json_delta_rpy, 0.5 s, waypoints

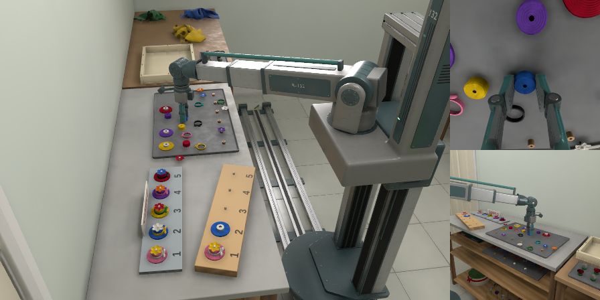R 595 -447 25, 0 0 -100, -30 -95 0, 28. Base. Camera 602 1054 944, -10 -80 -59, -99 13 0

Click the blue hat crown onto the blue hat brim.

{"arm": {"position": {"x": -4.5, "y": 38.0, "z": 61.2}, "grip": 0.01}}
